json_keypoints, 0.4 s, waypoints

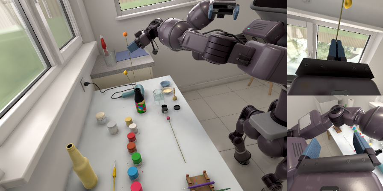R 467 -69 510, 43 85 -28, 90 -40 18, 94. L 897 -181 415, 91 -3 -42, 3 100 -1, 2. Camera 895 696 648, -1 -85 -52, -98 12 -17
{"right": {"points": [414.6, -172.1, 543.7, 415.5, -46.7, 499.6, 518.1, -92.2, 520.0]}, "left": {"points": [788.2, -177.9, 465.3, 897.2, -170.3, 414.6, 896.6, -192.6, 414.8]}}

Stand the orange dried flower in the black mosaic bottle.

{"right": {"points": [414.9, -171.9, 543.4, 415.8, -46.6, 499.4, 518.4, -92.0, 519.7]}, "left": {"points": [802.8, -186.6, 347.4, 908.2, -177.4, 289.9, 907.6, -197.8, 289.3]}}
